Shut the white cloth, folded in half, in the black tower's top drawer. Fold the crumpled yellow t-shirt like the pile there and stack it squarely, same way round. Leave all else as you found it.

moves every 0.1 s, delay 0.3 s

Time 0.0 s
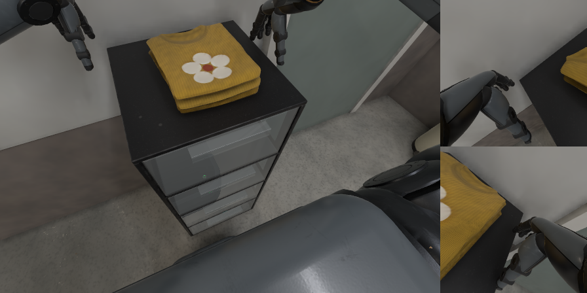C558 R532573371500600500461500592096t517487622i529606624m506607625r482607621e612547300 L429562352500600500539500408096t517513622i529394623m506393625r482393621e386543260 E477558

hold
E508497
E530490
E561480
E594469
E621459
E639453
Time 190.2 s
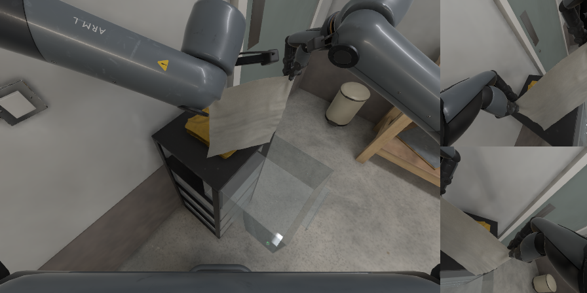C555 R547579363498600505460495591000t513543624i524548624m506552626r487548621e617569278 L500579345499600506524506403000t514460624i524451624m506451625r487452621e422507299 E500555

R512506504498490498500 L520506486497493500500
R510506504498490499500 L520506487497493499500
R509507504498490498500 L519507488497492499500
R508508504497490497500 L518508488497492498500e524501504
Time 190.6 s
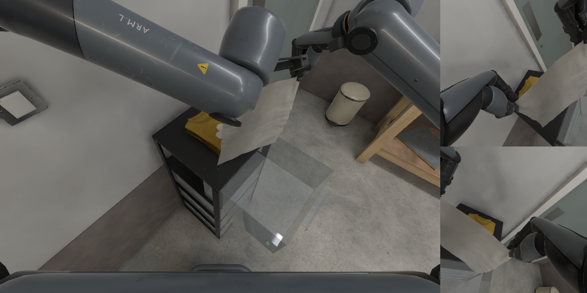C555 R553581364499600502446498584000t513543624i524548624m506552626r487548621e618568277 L509581338499600502535502406000t514460624i524452624m506451625r487452621e433507303 E500555

R507509504497491497500 L519509488497493498500
R506510503497491498500 L518510489497493498500
R505510503498491498500 L516510490497494498500
R504510503498493498500 L514510492498495499500
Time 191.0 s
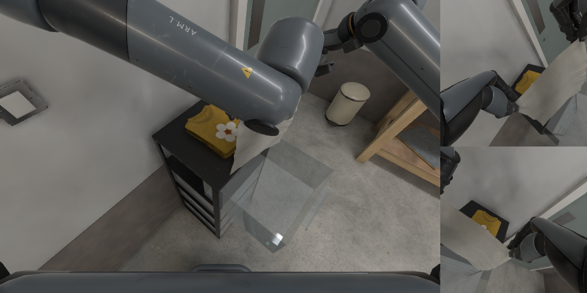C555 R557585366502600498434503575000t513543624i524548624m506552626r487548621e617568279 L517585333502600498546497411000t514460624i524452624m506451625r487452621e443507305 E500555

R503508502498495498500 L511508494498496499500
R502506501499496498500 L508506495498497499500
L504503497
R500500501500499500500
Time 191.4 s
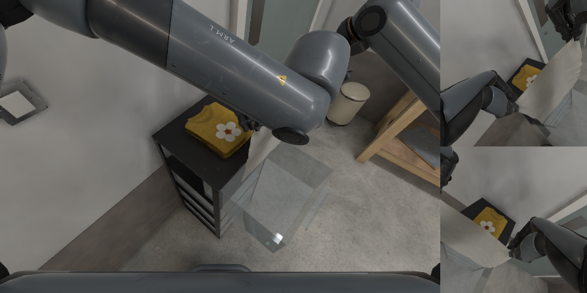C555 R559589367505600494426508567000t513543624i524548624m506552626r487548621e615568280 L525589329504600494553493416000t514460624i524452624m506451625r487452621e451510307 E500555

hold
hold
hold
R500502500 L499502500
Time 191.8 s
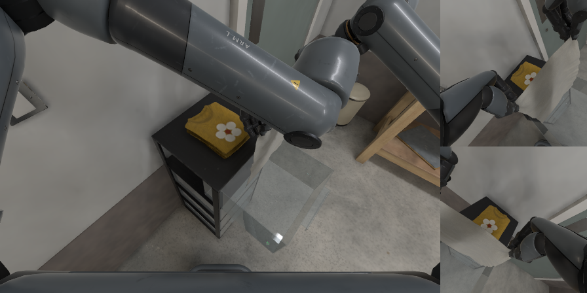C555 R559590367506600494424509564000t513543624i524548624m506552626r487548621e615568281 L526590328504600493555491417000t514460624i524452624m506451626r487452621e452511307 E500555

R500508500e501507500 L499508500e499507499
R500515500e501514500 L499515500e499514499
R500520500e500520500 L499520500e499519500
R500524501e500521499 L499524500e500521501
